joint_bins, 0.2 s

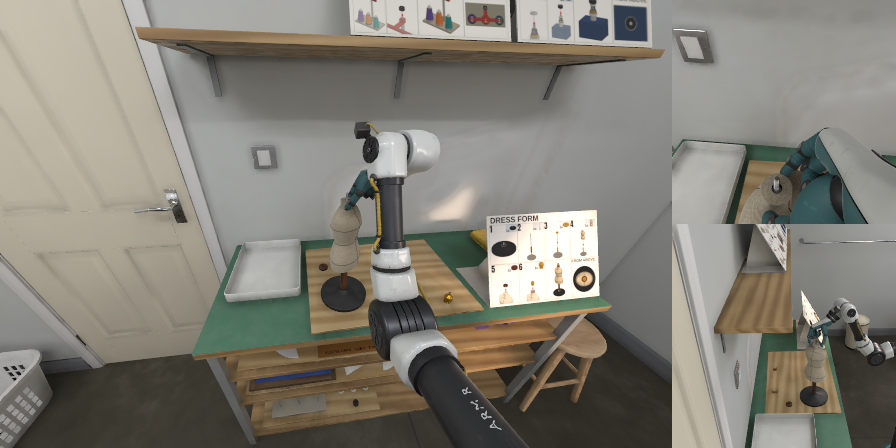R joints 70 -2 89 14 -108 38, 652 -147 360, 14 53 -84, 96 -27 0, 24, tips 15 20 124, 15 73 125, 6 45 64, -10 42 57, -22 41 51. Torso joints 289. Base. Camera 124 -18 612, 85 -15 -51, -17 -99 1

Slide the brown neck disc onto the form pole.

129 129 128 129 127 128 87 128 123 128 128 134 128 128 128 131 128 128 130 128 127 131 128 128 128 128
